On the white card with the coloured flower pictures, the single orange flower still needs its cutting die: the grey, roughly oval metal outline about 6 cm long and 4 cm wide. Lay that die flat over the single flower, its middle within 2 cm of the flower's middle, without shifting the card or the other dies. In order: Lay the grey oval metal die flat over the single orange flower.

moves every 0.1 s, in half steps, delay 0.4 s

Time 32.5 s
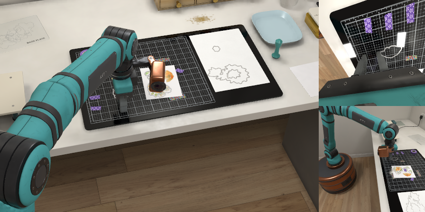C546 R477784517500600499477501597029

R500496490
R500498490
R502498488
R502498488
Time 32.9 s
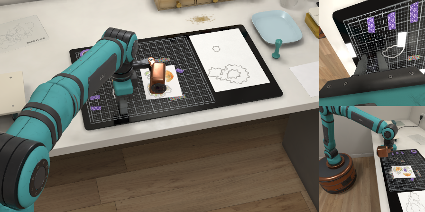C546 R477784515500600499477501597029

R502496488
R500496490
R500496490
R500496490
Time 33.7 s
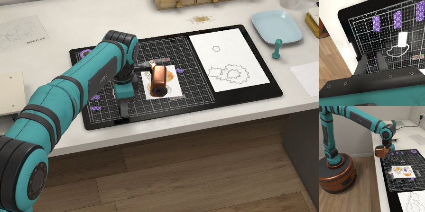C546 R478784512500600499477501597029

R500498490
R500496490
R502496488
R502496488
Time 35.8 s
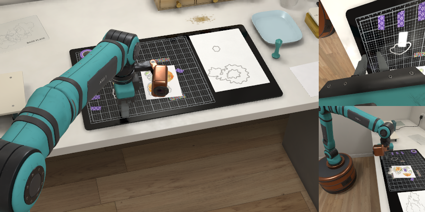C546 R478781510500600499476501597029

R493524520
R496520507
hold
R498504499
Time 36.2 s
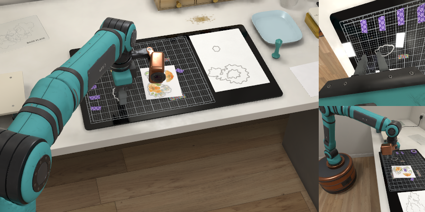C546 R476780521501600499474501597029

hold
hold
R501500496
R501500493
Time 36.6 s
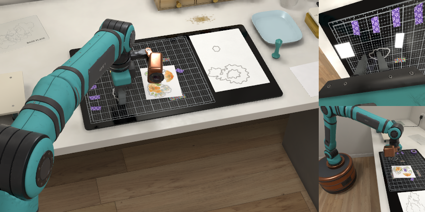C546 R475784524501600499474501597029

R502500491
R500500490
R502500488
hold
R500500490
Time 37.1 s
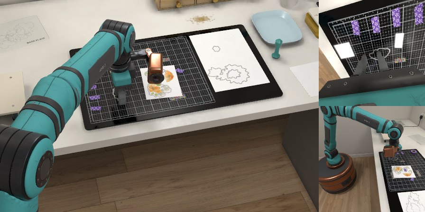C546 R475784524501600500474500597029

R502500491
R502500488
R502500488
R500500490
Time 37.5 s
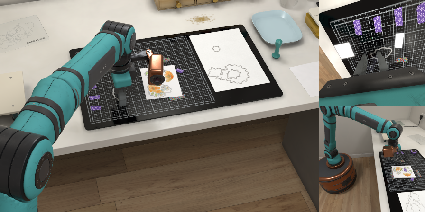C546 R475784523500600500474500597030

R500500490
R500500490
R500500490
R500500490
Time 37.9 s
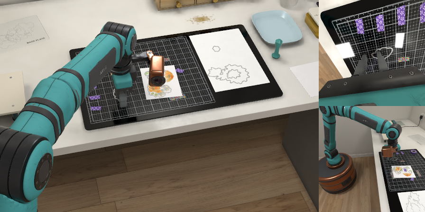C546 R476784522500600500474500597029

R500500490
R500500487
R500500487
R502500488
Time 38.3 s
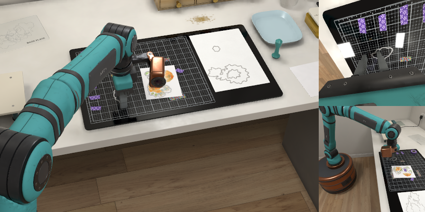C546 R476784520501600500474501597029

R500500490
R500500490
R500500490
R502500488
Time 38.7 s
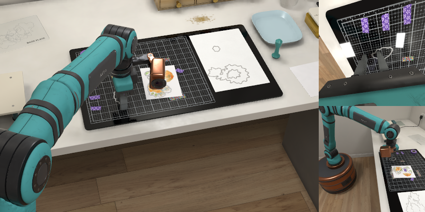C546 R477784519501600500474501597029

R502500488
R502500488
R502500488
R500500490
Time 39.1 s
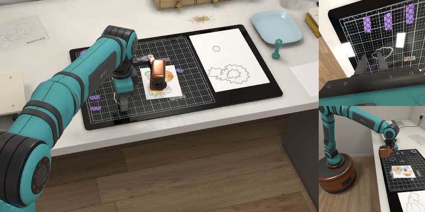C546 R477784517501600500474501597029

R502500488
R500500490
R502500488
R502500488
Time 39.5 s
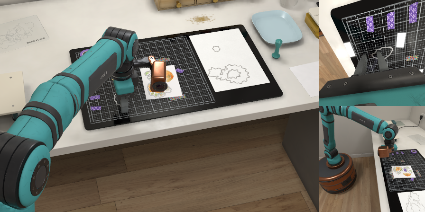C546 R477784516501600500474501597029

R502500488
R502500488
R500500490
R502500488
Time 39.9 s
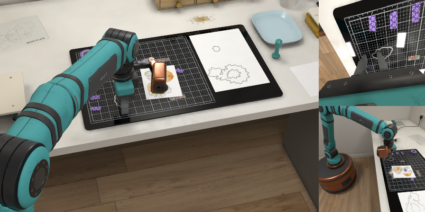C546 R478784515501600500474501597029

R500500490
R502500488
R500500490
R502500488
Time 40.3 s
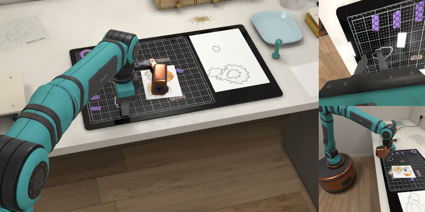C546 R478784513501600500474501597029

R500500490
R502500488
R500500490
R500500490
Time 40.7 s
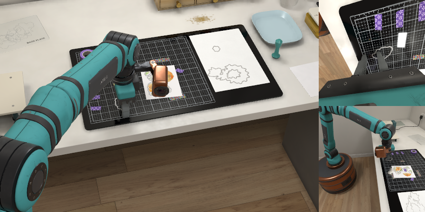C546 R478784512500600500474501597029

R500500490
R502500488
R502500488
R500500490
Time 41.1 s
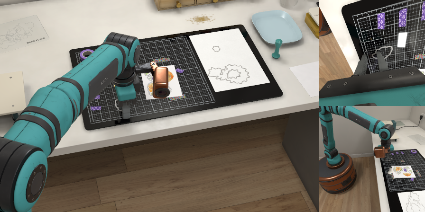C546 R479784510501600500474501597029

R500500490
R500500490
R502500488
R502500488
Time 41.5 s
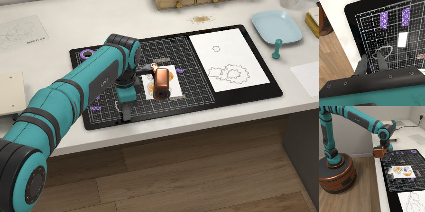C546 R479784509501600500474501597029

R500500490
R499500492
hold
hold
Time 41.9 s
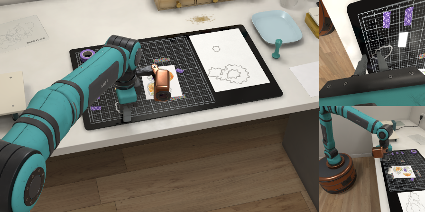C546 R480784507501600500474501597029

hold
R499500494
hold
R499500492500502500500
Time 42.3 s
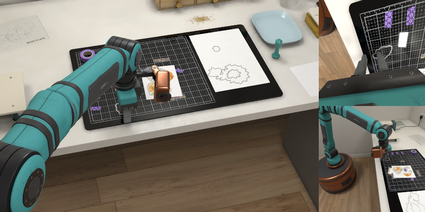C546 R480784506501600500474501597029

R499500492
R499500489
R499500489500502500500
R499500489
R499500489498504499500
R499500489
